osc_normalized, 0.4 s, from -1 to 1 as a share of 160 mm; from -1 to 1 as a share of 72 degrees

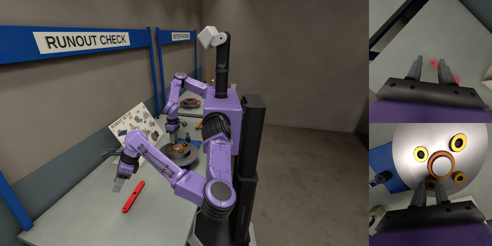R 321 -26 971, -1 1 -100, 24 97 1, 25. L 448 423 1036, 46 19 -87, 37 -93 0, 40. Base. Camera 77 903 1551, 16 -89 -43, -99 -16 -4

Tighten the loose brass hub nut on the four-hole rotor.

[0.001, 0.002, -0.002, -0.007, 0.003, -0.668, 0.63, 0.000, 0.000, 0.000, 0.000, 0.000, 0.000, 0.14, 0.000, 0.000, 0.000]
